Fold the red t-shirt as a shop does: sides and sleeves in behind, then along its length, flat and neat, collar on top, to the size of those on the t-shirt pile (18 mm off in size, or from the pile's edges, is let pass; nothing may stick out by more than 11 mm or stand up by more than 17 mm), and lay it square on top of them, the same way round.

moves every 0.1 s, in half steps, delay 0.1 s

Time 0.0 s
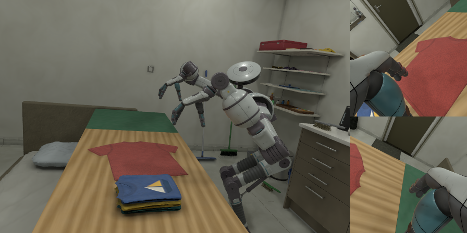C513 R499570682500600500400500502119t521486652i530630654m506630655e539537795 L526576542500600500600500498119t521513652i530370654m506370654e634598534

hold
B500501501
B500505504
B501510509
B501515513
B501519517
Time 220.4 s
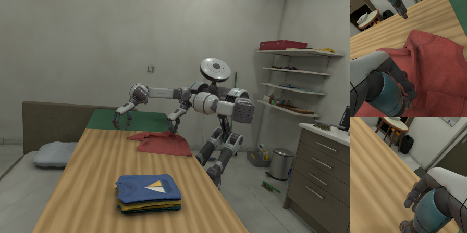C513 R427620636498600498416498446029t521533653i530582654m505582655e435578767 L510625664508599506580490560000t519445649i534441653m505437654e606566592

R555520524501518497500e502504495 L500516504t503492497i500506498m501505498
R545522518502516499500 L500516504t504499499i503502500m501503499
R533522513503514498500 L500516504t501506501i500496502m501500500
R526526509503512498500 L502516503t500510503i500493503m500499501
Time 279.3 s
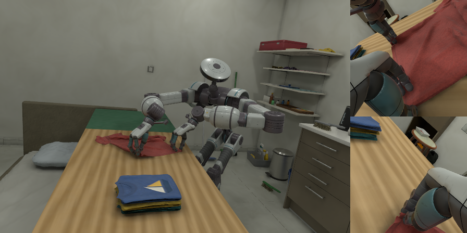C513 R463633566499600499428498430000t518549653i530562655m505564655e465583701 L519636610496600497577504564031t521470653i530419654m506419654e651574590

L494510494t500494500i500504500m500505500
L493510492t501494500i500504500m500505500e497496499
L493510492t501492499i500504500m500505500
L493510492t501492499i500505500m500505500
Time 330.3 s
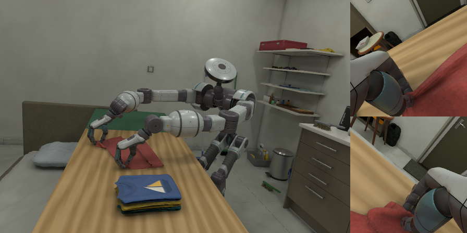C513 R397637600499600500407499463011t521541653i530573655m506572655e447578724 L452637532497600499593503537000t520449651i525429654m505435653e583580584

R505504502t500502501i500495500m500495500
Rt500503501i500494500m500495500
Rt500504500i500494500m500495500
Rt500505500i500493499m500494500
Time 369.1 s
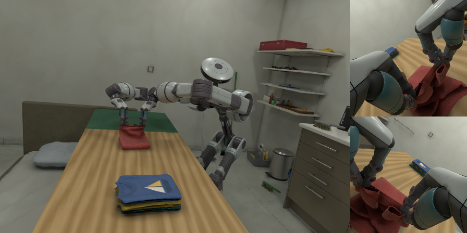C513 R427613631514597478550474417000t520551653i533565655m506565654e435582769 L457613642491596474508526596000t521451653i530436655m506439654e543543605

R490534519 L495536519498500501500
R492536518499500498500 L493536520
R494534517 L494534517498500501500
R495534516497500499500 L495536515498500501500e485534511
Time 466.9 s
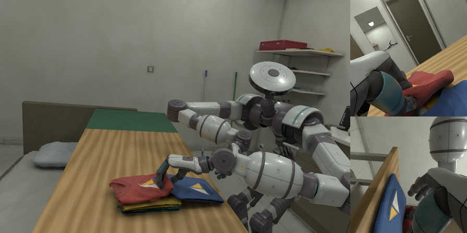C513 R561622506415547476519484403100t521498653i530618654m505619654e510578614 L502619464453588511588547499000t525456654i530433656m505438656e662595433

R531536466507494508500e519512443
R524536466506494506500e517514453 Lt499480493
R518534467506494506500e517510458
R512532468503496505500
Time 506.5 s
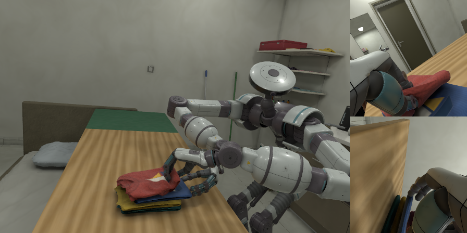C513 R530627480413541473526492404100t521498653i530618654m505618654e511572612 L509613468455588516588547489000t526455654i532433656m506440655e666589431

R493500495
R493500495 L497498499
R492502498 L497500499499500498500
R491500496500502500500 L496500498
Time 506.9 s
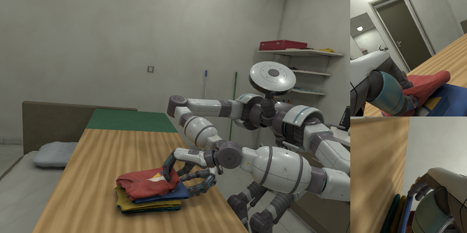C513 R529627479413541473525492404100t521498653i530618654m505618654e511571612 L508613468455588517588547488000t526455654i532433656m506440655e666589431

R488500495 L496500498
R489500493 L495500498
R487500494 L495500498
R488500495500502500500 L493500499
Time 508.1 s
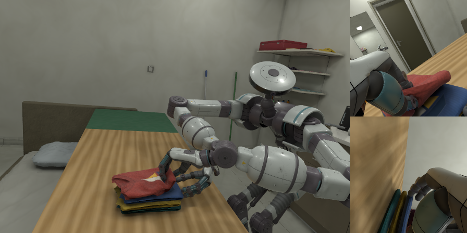C513 R523627476412541476523492403100t521498653i530618654m505618654e511572611 L504613467456588517588546488000t526455654i532433656m506440655e662589432

R494500497 L496500498
R495500498 L496500498
R495500498 L497500499
L497500499
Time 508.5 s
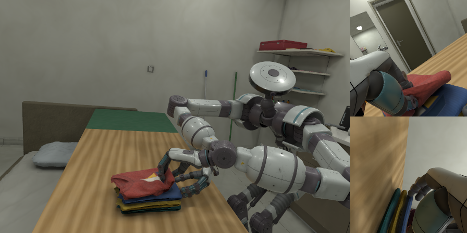C513 R522627475412541476523492403100t521498653i530618654m505618654e511571611 L503613467456588517588546488000t526455654i532433656m506440655e661589432

hold
Rt500501501
hold
hold
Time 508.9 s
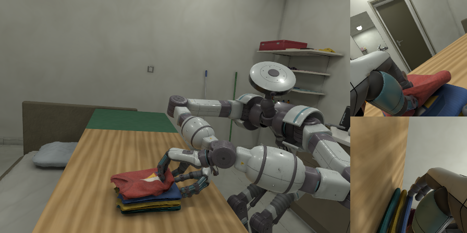C513 R521627475412541476523492403100t521498653i530618654m505618654e511571611 L503613467456588517588546488000t526455654i532433656m506440655e661590432

hold
Rt501500500
hold
hold
hold
Rt500500499
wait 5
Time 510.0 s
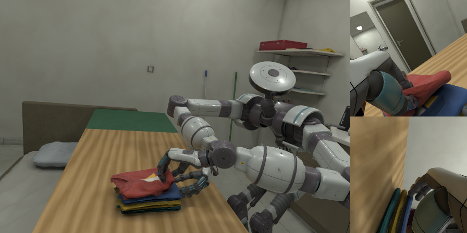C513 R521627475412541476523492403100t522498653i530618654m505618654e511571611 L503613467456588517588546488000t526455654i532433656m506440655e661590432

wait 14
Ri500499501
hold
hold
hold
hold
hold
Ri500500499
hold
hold
hold
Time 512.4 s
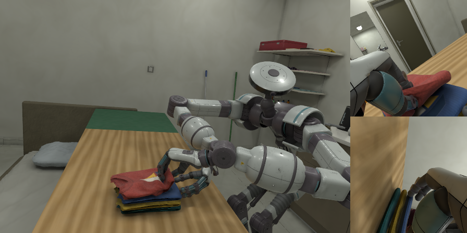C513 R521627475412541476523492403100t522498653i530618654m505618654e511571611 L503613467456588517588546488000t526455654i532433656m506440655e661590432

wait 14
Ri500501500
Ri500501501
hold
Ri500499500
hold
hold
hold
hold
hold
hold
hold
hold
hold
Ri500499500
hold
hold
hold
hold
hold
hold
hold
hold
hold
hold
Ri500501500
hold
hold
hold
Ri500499500
hold
L501500502
L504500502500504500500
L505500504501508497500
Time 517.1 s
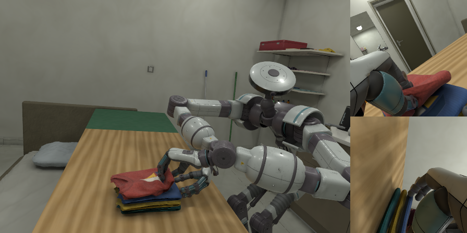C513 R521627475412541476523492403100t522498653i530618654m505618654e511571611 L503613467456588517588546488000t526455654i532433656m506440655e661590432

L505500502501508497500
L504500502501508497500
L505500502501506497500
L506500503501506497500
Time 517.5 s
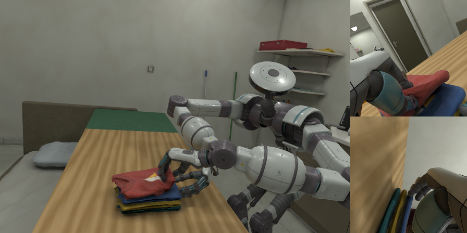C513 R521627475412541476523492403100t522498653i530618654m505618654e511571611 L504613467458589519588545484000t526455654i532433656m506440655e661590432

L506500503499506498500
L505502502500506500500
L505500502502504499500
L505502502
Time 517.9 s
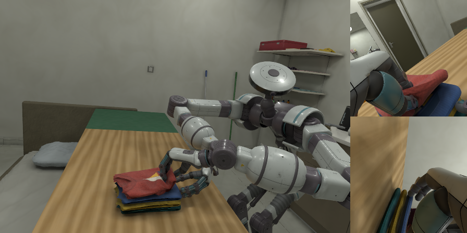C513 R521627475412541476523492403100t522498653i530618654m505618654e511571611 L506613468460589521588544480000t526455654i532433656m506440655e661590432

L504500500501502497500
Ri500501500 L506502499
L506502499499502498500
L506504499499502498500
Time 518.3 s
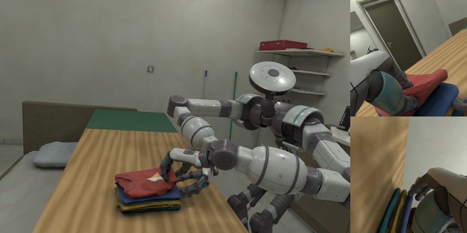C513 R521627475412541476523492403100t522498653i530618654m505618654e511571611 L507613468461590522588543479000t526455654i532433656m506440655e661590432

L506502499
Ri500499500 L505502497
L505502497
L505502497502502499500
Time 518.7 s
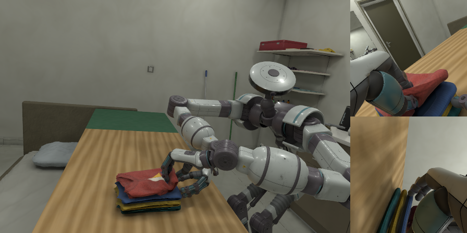C513 R521627475412541476523492403100t522498653i530619654m505618654e511571611 L508614468462590522588542479000t526455654i532433656m506440655e662590432

L505502497
L505502497
L505502497e503490498
L505502497499498498500e503490498
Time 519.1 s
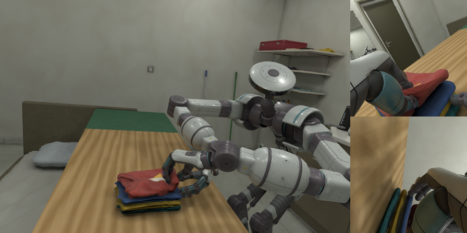C513 R521627475412541476523492403100t522498653i530618654m505618654e511571611 L509614467463590523588542478000t526455654i532433656m506440655e663591432

L502500496
L502500499500498500500
hold
hold
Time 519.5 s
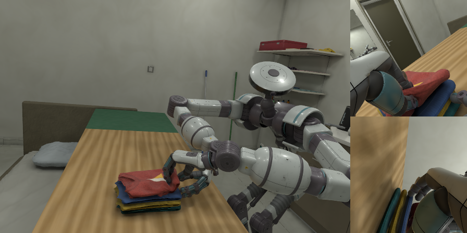C513 R521627475412541476523492403100t522498653i530618654m505618654e511571611 L510615466463590522589541479000t526455654i532433656m506440655e664589432

hold
hold
hold
hold
hold
hold
Ri500501500
hold
hold
hold
Ri500499500
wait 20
R503500501
R515500510
R528500521
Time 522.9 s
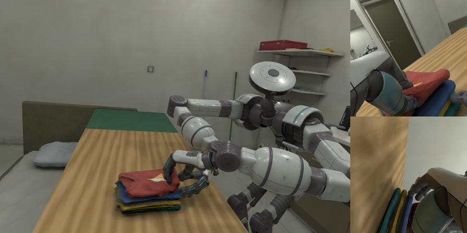C513 R522627476412541476523492403100t522498653i530618654m505618654e511571611 L510615466463590522589542479000t526455654i532433656m506440655e664589432

R531498531e497496511
R522494536
R511492544501502497500
R504492551501504493500
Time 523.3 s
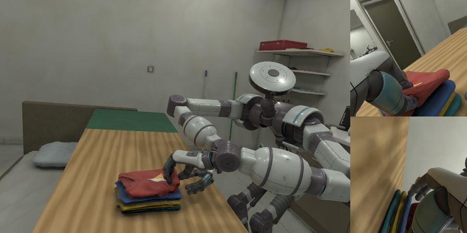C513 R527626482412541476523492403100t522498653i530618654m505618654e510571613 L510615466463590522589542479000t526455654i532433656m506440655e664589432

R499488558501504493500e491488549 L500500500
R498486561501504493500e491482553
R499482563500504491500e491482561
R498480561501506490500e493484557
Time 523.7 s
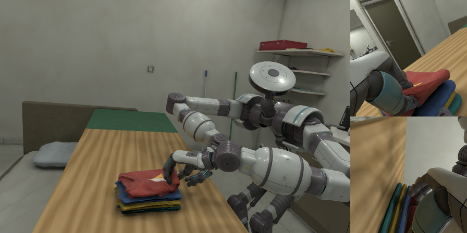C513 R527624494414546478520491402100t522498653i530618654m505618654e508569623 L510615466463590522589542479000t526455654i532433656m506440655e664589432

R493476557502508487500e496480553
R490470552502510483500e497478552
R487468551502510478500e499476558
R481462552502512476500e501468562
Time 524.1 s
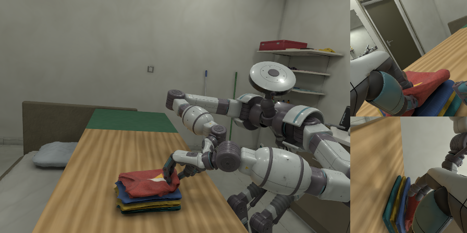C513 R526619506418554483514490402100t522498653i530618654m505618654e507565635 L510615466463590522589542479000t526455654i532433656m506440655e664589432

R476456551502512476500e503464563
R469454547501512474500e506468563
R465452540501514474500e507464561
R462450535501514474500
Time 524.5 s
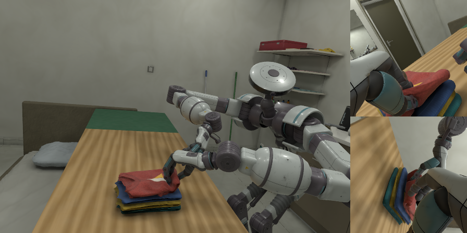C513 R521611516428568490504489401100t522498653i530618654m506618654e508559648 L510615466463590522589542479000t526455654i532433656m506440655e664590432

R463448523501514474500
R463452516501512474500
R460448507501512474500
R462450501501512474500e508468509 Le499500498
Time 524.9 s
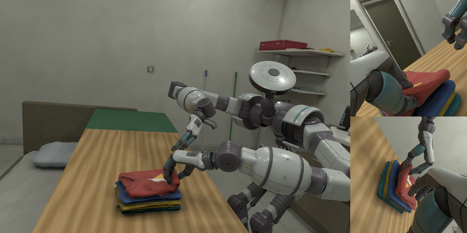C513 R514601521441581497493491401100t522498653i530618654m506618654e509553657 L510615466463590522589542479000t526455654i532433656m506440655e664589432

R461450497501514474500
R461450497502514476500
R460448495501512477500
R460450495501512477500
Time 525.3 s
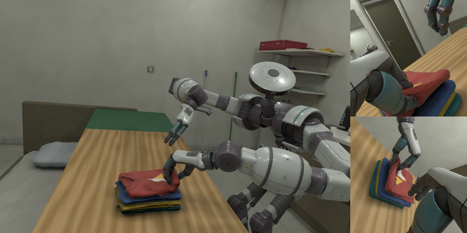C513 R507592521456590503482494402100t522498653i530618654m506618654e510547658 L510615466463590522589542479000t526455654i532433656m506440655e664589431

R459452493501512477500e503480489
R457452490501512477500e502482483
R458454487501510477500e501486477
R460454486502510478500e501486477
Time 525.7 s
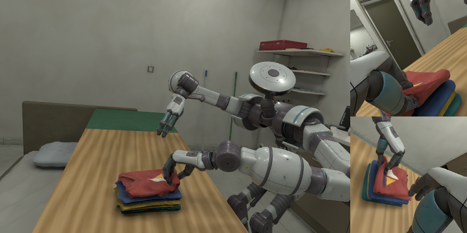C513 R499582519473596506474499404100t522498653i530618654m506618654e511543656 L510615466463590522589542479000t526455654i532433656m506440655e664589431

R462458485501510481500e500488468
R464458481501510481500e501486465
R463462480501510481500e501488461
R465460479500508484500e502486462
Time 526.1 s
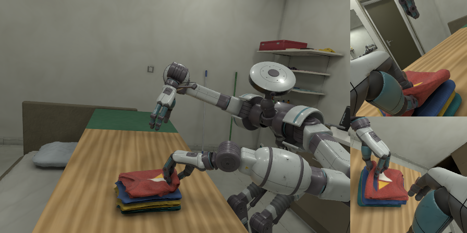C513 R492573516488599509467504406100t522498653i530618654m506618654e511541650 L510615466463590522589541479000t526455654i532433656m506440655e664589431

R467466478500508484500
R468466477501508486500
R471470477501508486500
R473472476500506488500
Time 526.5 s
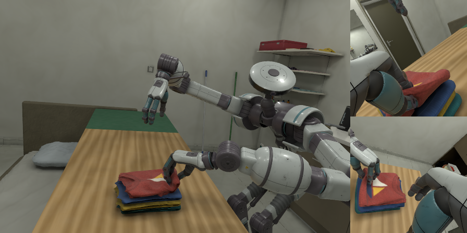C513 R486566511500600510463509408100t522498653i530618654m506618654e511539641 L510615466463590522589542479000t526455654i532433656m506440655e664589432

R476476477500506491500
R477478481501506493500
R487486489500504496500
R495494496
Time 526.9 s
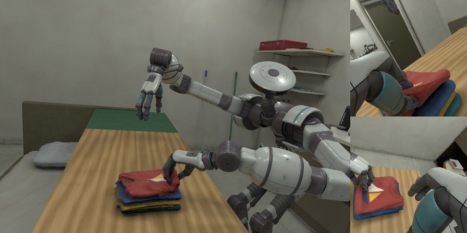C513 R481561507508599510460512409100t522498653i530618654m506618654e512537633 L510615466463590522589542479000t526455654i532433656m506440655e664589432

hold
hold
hold
hold
hold
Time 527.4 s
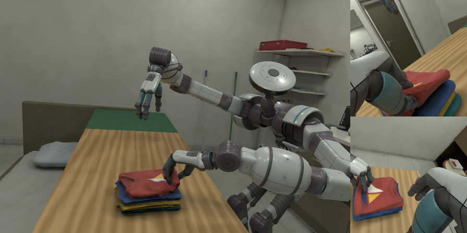C513 R481561507508599510460512409100t522498653i530618654m506618654e512537632 L510615466463590522589542479000t526455654i532433656m506440655e664589432

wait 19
L501502502499500503500
L499502503500502504500
L499502503500502504500
L499502503500502504500
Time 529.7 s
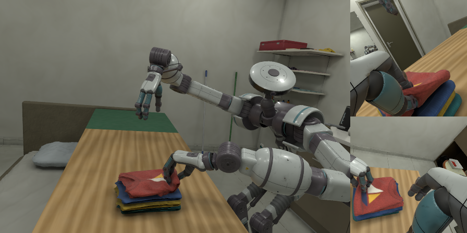C513 R481561507508599510460512409100t522498653i530618654m506618654e512537632 L510615467461589522588543479000t526455654i532433656m506440655e664589432

L500504504498502505500
L501504502499502507500
L501504502499500507500
L501504502501500506500
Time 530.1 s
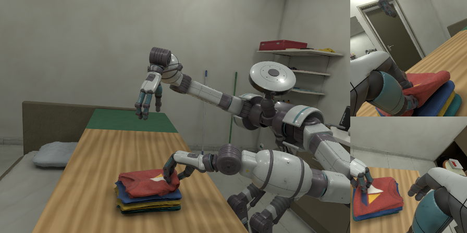C513 R481561507508599510460512409100t522498653i530618654m506618654e512537632 L510615467458588522586547478000t526455654i532433656m506440655e665590432

L499504503501500506500
L499504503501500506500
L501504502500500504500
hold
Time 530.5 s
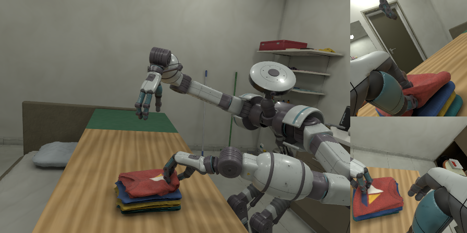C513 R481561507508599510460512409100t522498653i530618654m506618654e512537632 L509616468454586522584550478000t526455654i532433656m506440655e667592432

hold
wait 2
Lt499472488i497520491m501504496
L500498500t496503499i498489501m499477502
Lt495538501i499462501m500457503
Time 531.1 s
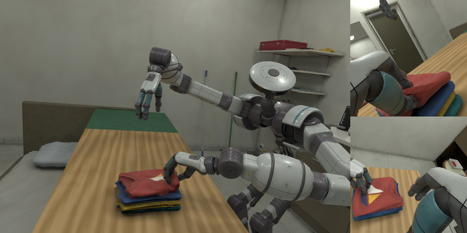C513 R481561507508599510460512409100t522498653i530618654m506618654e512537632 L510616468454586522583551478000t526454654i532431656m506437654e667592432

Lt496548500i498459499m500449500
L501498502t498541498i499469497m501465497
L503498501t500522497i499482497
hold
